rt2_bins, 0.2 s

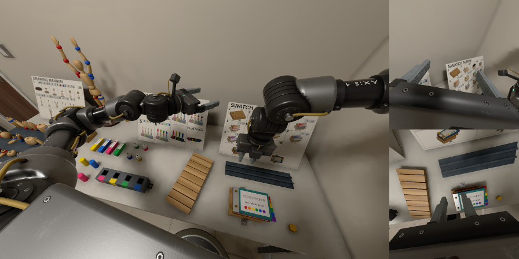R 450 -78 1005, 1 0 -100, 13 -99 0, 34. L 578 131 1171, 79 -59 -13, -60 -80 0, 110. Base. Head 19 46. Camera 127 26 1452, 66 23 -72, 32 -95 0

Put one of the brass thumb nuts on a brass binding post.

0 128 128 128 128 128 128 176 128 128 128 128 128 128 0 173 128 128 128 128
